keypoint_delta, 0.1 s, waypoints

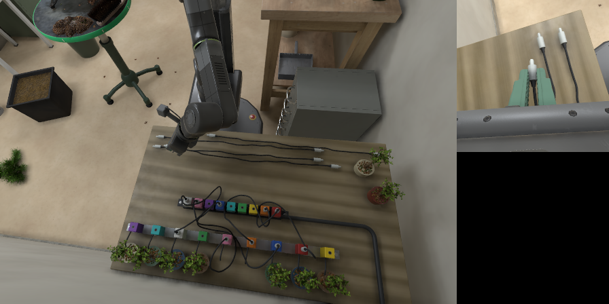R -232 665 329, -60 80 6, 27 13 95, 10. Base. Camera 740, -6 91 41, 100 7 0

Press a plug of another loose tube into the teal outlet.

R490444503538523489542526464 B500500500
